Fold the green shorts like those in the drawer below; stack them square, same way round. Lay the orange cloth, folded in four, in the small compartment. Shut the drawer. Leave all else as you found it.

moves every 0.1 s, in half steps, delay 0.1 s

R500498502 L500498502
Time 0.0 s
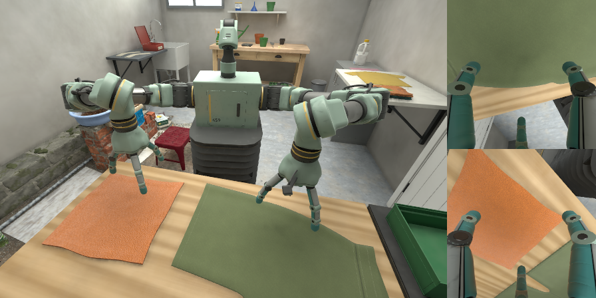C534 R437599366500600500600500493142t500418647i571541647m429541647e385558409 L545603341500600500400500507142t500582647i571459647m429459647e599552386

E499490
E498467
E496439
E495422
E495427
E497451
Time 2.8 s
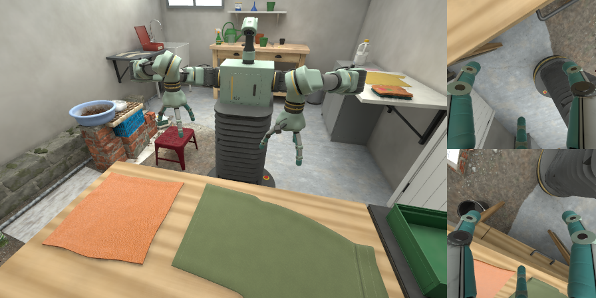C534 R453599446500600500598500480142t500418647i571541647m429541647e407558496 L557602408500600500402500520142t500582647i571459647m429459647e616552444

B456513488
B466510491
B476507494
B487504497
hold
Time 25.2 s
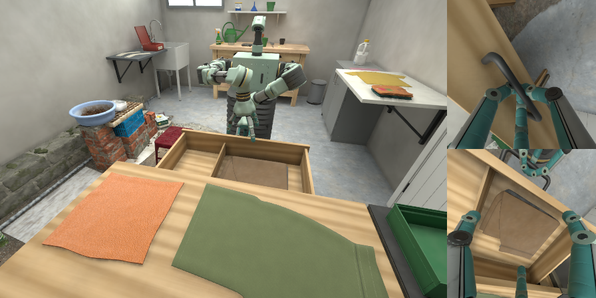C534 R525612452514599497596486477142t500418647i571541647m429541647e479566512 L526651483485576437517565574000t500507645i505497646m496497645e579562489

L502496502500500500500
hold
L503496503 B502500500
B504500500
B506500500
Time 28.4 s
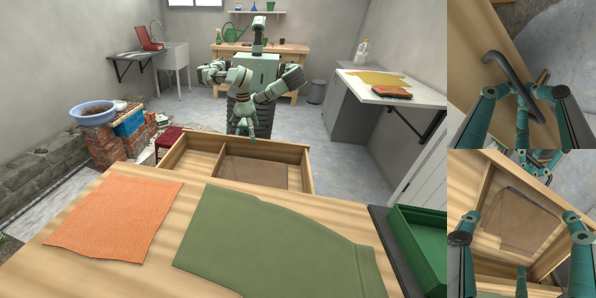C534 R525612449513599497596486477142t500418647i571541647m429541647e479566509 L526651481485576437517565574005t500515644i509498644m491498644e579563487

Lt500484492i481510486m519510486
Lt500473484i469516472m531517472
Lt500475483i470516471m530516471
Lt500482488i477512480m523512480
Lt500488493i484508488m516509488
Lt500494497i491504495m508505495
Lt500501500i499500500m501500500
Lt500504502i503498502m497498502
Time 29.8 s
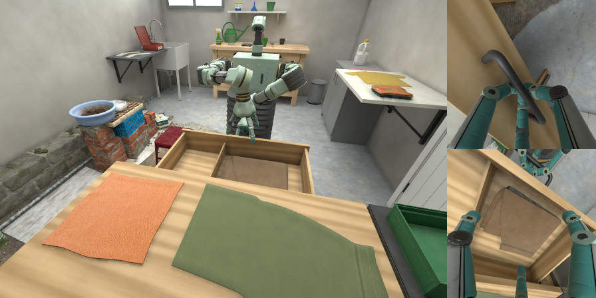C534 R525612449513599497596486477142t500418647i571541647m429541647e479566509 L526651481485576437517565574000t500509643i505500643m495500642e579563487

Lt500485490i480511483m519511483
Lt500491495i487507491m512507491
Lt500497498i495503497m504503497
Lt500503501i503498502m497498502
Lt500503501
Li502499501m498499501
Lt500492497i491505494m509505494
Lt500480489i476513481m523513481 B502500500
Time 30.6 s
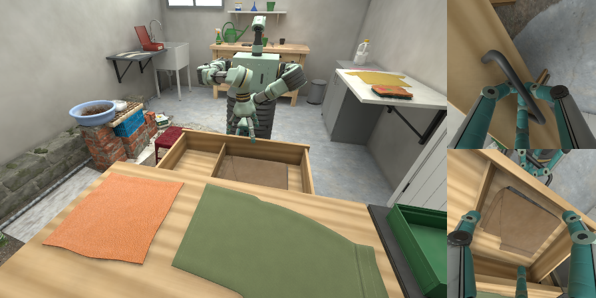C534 R525612449513599497596486477142t500418647i571541647m429541647e479566509 L526651481485576437517565574001t500512644i507499644m493499644e579563487

Lt500473481i469517469m531517469 B504500500
Lt500481487i476513479m524513479 B506500500
Lt500487492i483509487m517509487 B507500500
L500496500t500493496i490505494m509505494 B508500500
Lt500499499i498500499m501501499 B509500500
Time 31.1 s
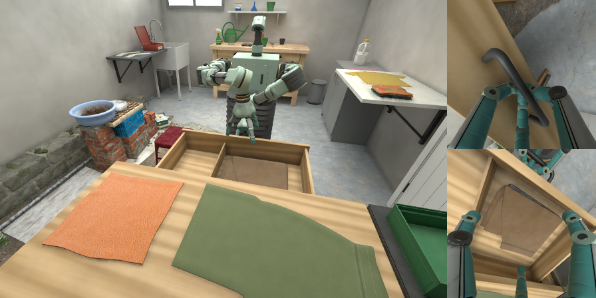C534 R524612446513599497596486477142t500418647i571541647m429541647e478566507 L525652479485576437517565574000t500511643i506501643m495500642e578563484

Lt500502501i502498502m497498502 B510500500
Lt500499500i499498501m500498501 B511500500
Lt500485493i484505491m515505491 B511500500
Lt500472483i472510477m528510477 B511500500
Lt500468479i468511471m532512471 B511500500
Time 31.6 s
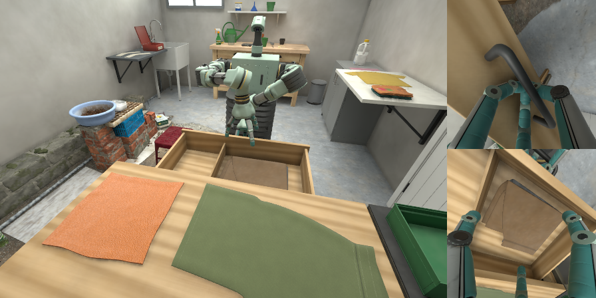C534 R523612442513599496596486477142t500418647i571541647m429541647e477566502 L524651476485576437517565574003t500514645i505505642m495505641e576563479

Lt500468479i468511471m532511472 B511500500
B510500500
Lt500468479i468511471m532511472 B509500500
B507500500
Li467511471 B506500499
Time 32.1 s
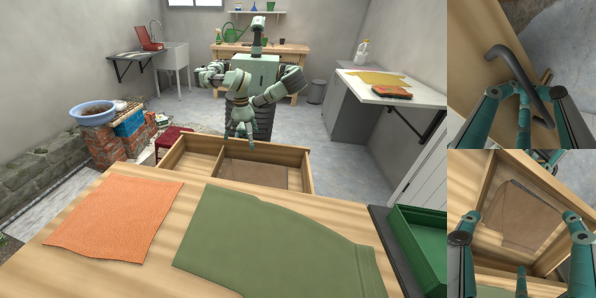C534 R522612437513599497596486477142t500418647i571541647m429541647e476566497 L523651471485576437517565574002t500513645i505505642m495505642e575563474

Lm533512471 B504500499
Lt500468479
Lt500467479 B502500500
Li466512470 B509499500
Lt500467478 B521499500
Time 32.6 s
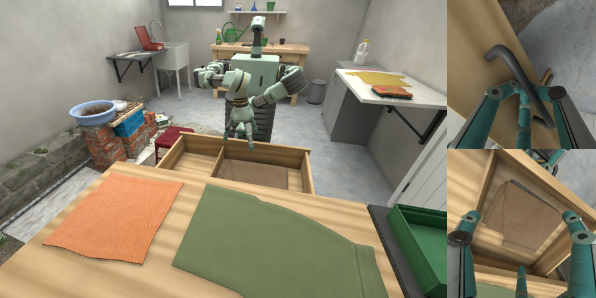C534 R521612436513599496596486477142t500418647i571541647m429541647e475566495 L523651469485576437517565574002t500513646i505505642m495505642e574563472

B533500500
Lm534511470 B541500500
B545500500
B545500500
B539500500
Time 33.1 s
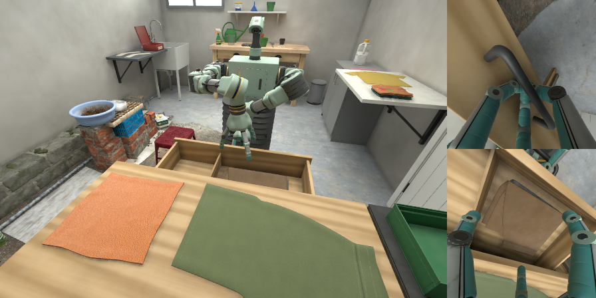C534 R516613415513599497596486477142t500418647i571541647m429541647e471566476 L518651449485576437517565574002t500513647i505505643m495505642e570563453

B528500499
B515500500
hold
hold
B500500500
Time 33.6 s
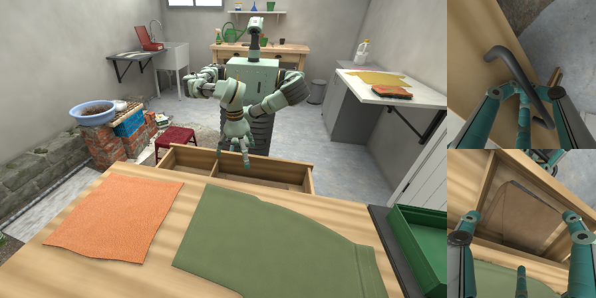C534 R515612409513599496596486477142t500418647i571541647m429541647e468566469 L516651441485576437517565574001t500512646i505505643m495504643e568563446

B502500500
B503500500
B504500500
B505500500
B505500500
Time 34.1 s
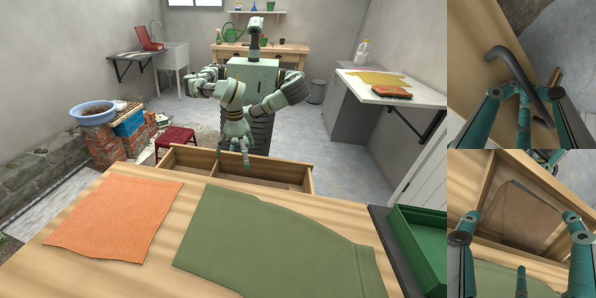C534 R514612407513599496596486477142t500418647i571541647m429541647e469566467 L516651441485576437517565574002t500513647i505505643m495505643e568563444

B505500500
B506500499
B507500499
B507500500
B508500500
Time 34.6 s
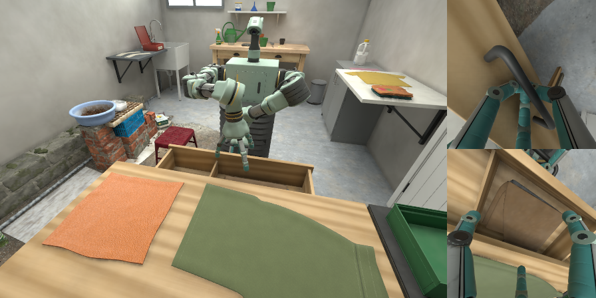C534 R514612404513599496596486477142t500418647i571541647m429541647e468566464 L515651438485576437518565574002t500513647i505505643m495505643e567563441

B508499500
B509499500
B509500500
B510500500
B510500500
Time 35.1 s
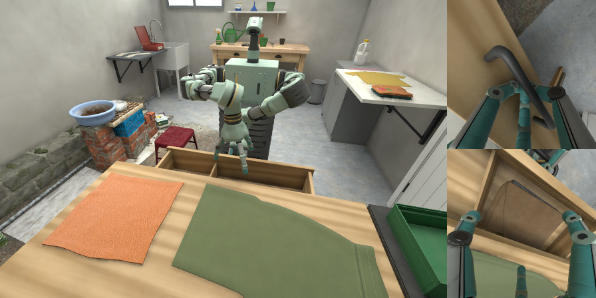C534 R512612400513599496596486477142t500418647i571541647m429541647e467566460 L514651433485576437518565574002t500513647i505505643m495505643e566563437

B510500500
B511500500
B511500500
B511500500
B511500500
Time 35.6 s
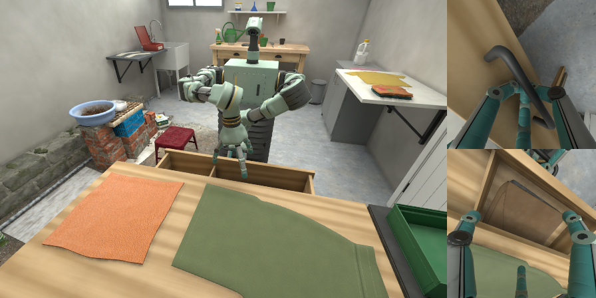C534 R511612395513599497596486477142t500418647i571541647m429541647e466566455 L513651428485576437518565574002t500513647i505505643m495505643e565563432

B512500500
B512500500
B512500499
B512500500
B512500500
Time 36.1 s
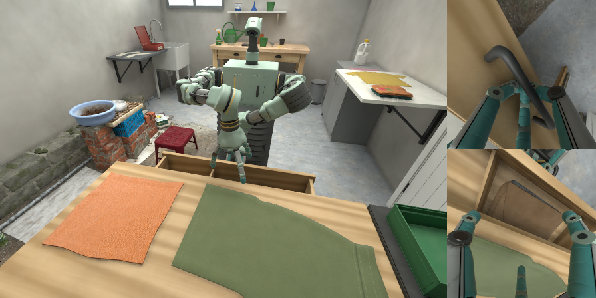C534 R510612389513599496596486477142t500418647i571541647m429541647e464566449 L512651422485576437518565574002t500513647i505505643m495505643e563563426

B512500500
B512500499
B512500500
B512500500
B511500500
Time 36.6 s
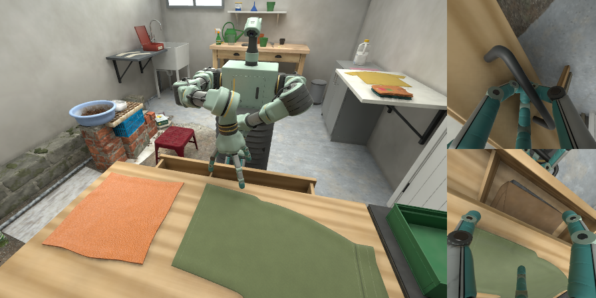C534 R508612383513599496596486477142t500418647i571541647m429541647e463566443 L510651417485576437518565574002t500513647i505505643m495505643e562563420

B511500500
B511500500
B511500500
B510500500
B510500500
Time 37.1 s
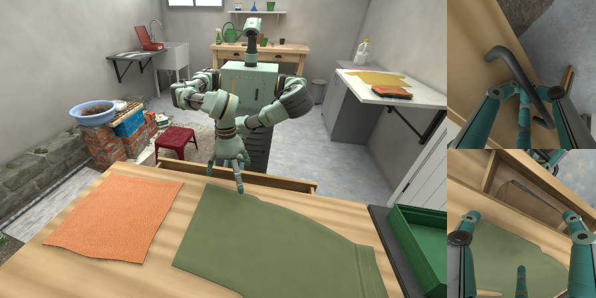C534 R507612378513599496596486477142t500418647i571541647m429541647e461566438 L509651411485576437518565574002t500513647i505505643m495505643e561563415

B510500500
B509500500
B509500500
B508499500
B508499500
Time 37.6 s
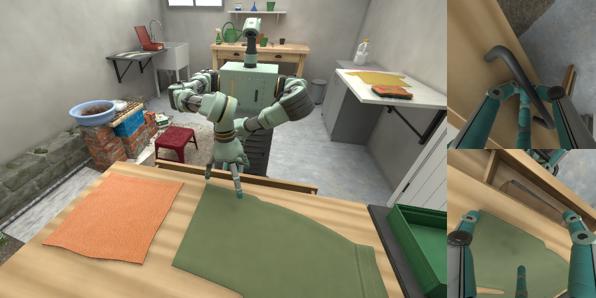C534 R506612373513599496596486477142t500418647i571541647m429541647e460566433 L508651407485576437518565574002t500513647i505505643m495505643e560563410

B507500500
B507500499
B506500499
B505500500
B504500500
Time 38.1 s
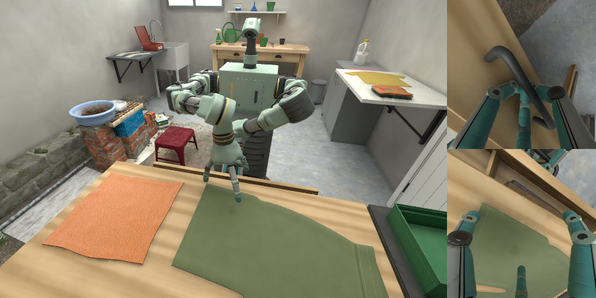C534 R505612370513599496596486477142t500418647i571541647m429541647e459566430 L507651404485576437518565574002t500513647i505505643m495505643e559563407

B504500500
B504500500
hold
B502500500
hold
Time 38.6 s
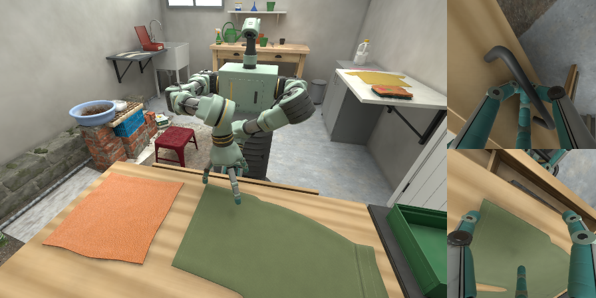C534 R505612369513599497596486477142t500418647i571541647m429541647e459566429 L507651402485576437518565574002t500513647i505505643m495505643e559563406

hold
B506500500
B515500500
B524500500
B523500500
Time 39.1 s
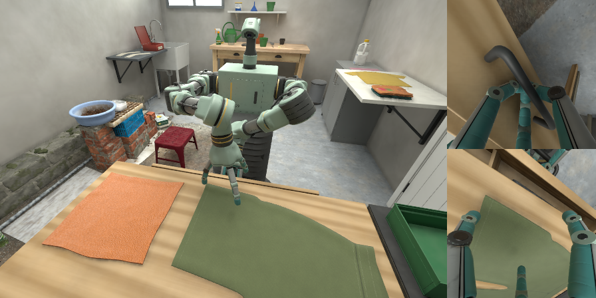C534 R504612364513599496596486477142t500418647i571541647m429541647e458566424 L506651398485576437518565574002t500513647i505506643m495506643e557563401

B514500500
hold
hold
hold
Li466513468
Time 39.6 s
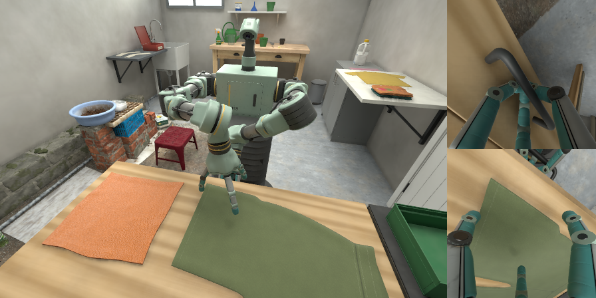C534 R503612361513599496596486477142t500418647i571541647m429541647e456566421 L504651392485576436517565574000t500512647i505504644m495504643e557563397

Lm534513468
hold
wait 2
L499496494500500500500
L497496486e508496498
L496496481
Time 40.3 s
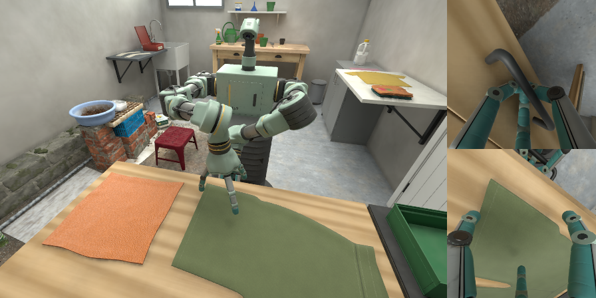C534 R503612360513599497596486477142t500418647i571541647m429541647e457566421 L504651392484576437518565574000t500512647i505504644m495504643e557563397

L494496473
L492498467m534512469
L491498463
L493498469
hold
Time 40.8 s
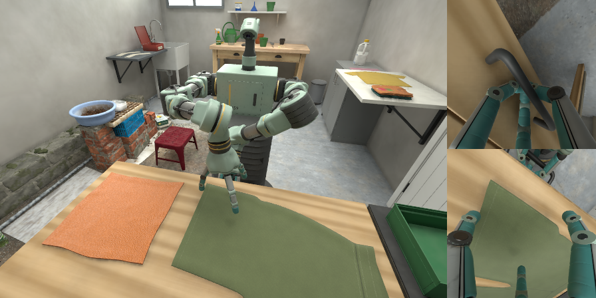C534 R503612360513599496596486477142t500418647i571541647m429541647e457566421 L503651389484576437518565574001t500512647i505505643m495505643e558563397

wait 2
L498498490t500468477i467512469m533512469
Lt500479486i478506482m522506482
L498498492t500502496i503492498m497492498
L499498494t500519499i522480503m478480503
L500496498t500522501i526477505m473477505
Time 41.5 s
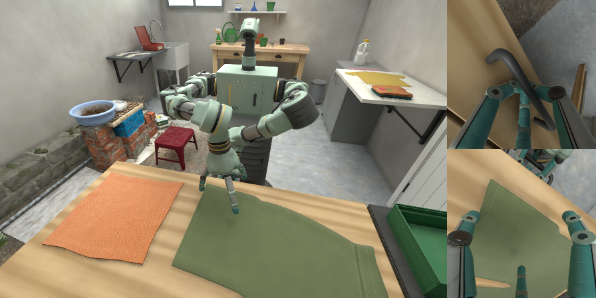C534 R503612360513599497596486477142t500418647i571541647m429541647e457566421 L503652388484576437518565574003t500515645i506504641m494504641e558563397

Lt500517502i529475506m470475506
L501494494i526475505m473475505
L500496490i523476503m476475504
L500496490i520476503m479476504
L500496490i516478502m483477503
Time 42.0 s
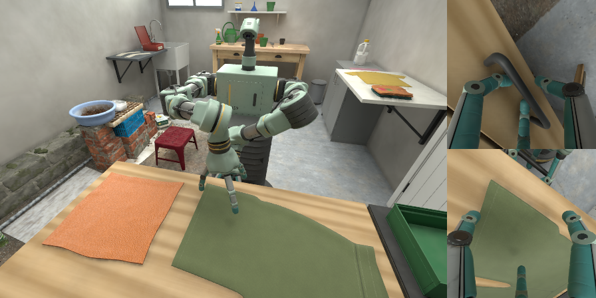C534 R503612360513599496596486477142t500418647i571541647m429541647e457566421 L503652390484576437518565574050t500534647i531489644m470489643e557563397

L502496491i514481502m485480503
L502494491i511482503m488481503
L500494492i509483503m490481503
L500494492i506483503m491481503
L500496492i505483503m493482503
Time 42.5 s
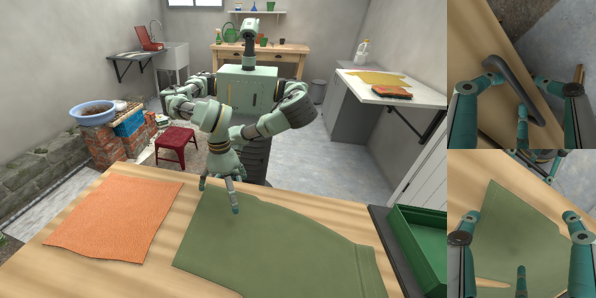C534 R503612360513599496596486477142t500418647i571541647m429541647e457566421 L503652391485576437518564574060t500534647i536482646m465483646e557563397

L500496492i503484502m495482502
L500496492i502485502m496483502
L501494494i501486502m497484501
L502484500i500487501m498485501
L504474507i498489501m499486501
